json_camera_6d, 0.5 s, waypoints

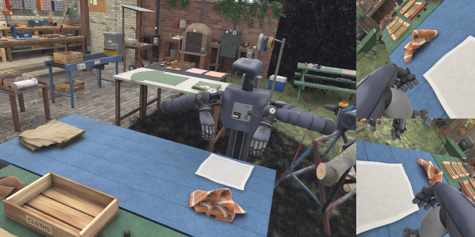R 170 97 1502, -9 92 38, 29 39 -88, 52, tips 15 14 124, 21 80 126, 4 80 125, -12 81 122, -28 82 109. L 409 171 1398, -8 92 38, 53 -28 80, 52, tips 15 -14 124, 21 -80 125, 4 -80 125, -12 -80 122, -28 -82 109. Base. Camera 1621, 9 -92 -38
{"right": {"position": [0.170, 0.097, 1.502], "rotation": [0.954, -0.033, 0.299, 0.288, 0.387, -0.876], "gripper": 0.052, "thumb": [0.015, 0.014, 0.124], "index": [0.021, 0.080, 0.126], "middle": [0.004, 0.080, 0.125], "ring": [-0.012, 0.081, 0.122], "little": [-0.028, 0.082, 0.109]}, "left": {"position": [0.409, 0.171, 1.398], "rotation": [-0.844, -0.267, 0.465, 0.530, -0.282, 0.800], "gripper": 0.052, "thumb": [0.015, -0.014, 0.124], "index": [0.021, -0.080, 0.125], "middle": [0.004, -0.080, 0.125], "ring": [-0.012, -0.080, 0.122], "little": [-0.028, -0.082, 0.109]}, "base": [0.000, 0.000, 0.000]}

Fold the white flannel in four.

{"right": {"position": [0.167, 0.185, 1.510], "rotation": [0.956, 0.185, -0.228, -0.280, 0.341, -0.897], "gripper": 0.052, "thumb": [0.015, 0.013, 0.124], "index": [0.021, 0.080, 0.126], "middle": [0.004, 0.080, 0.125], "ring": [-0.012, 0.081, 0.122], "little": [-0.028, 0.082, 0.109]}, "left": {"position": [0.382, 0.245, 1.416], "rotation": [-0.844, -0.267, 0.465, 0.529, -0.279, 0.801], "gripper": 0.052, "thumb": [0.015, -0.013, 0.124], "index": [0.021, -0.080, 0.125], "middle": [0.004, -0.080, 0.125], "ring": [-0.012, -0.080, 0.122], "little": [-0.028, -0.083, 0.109]}, "base": [0.000, 0.000, 0.000]}
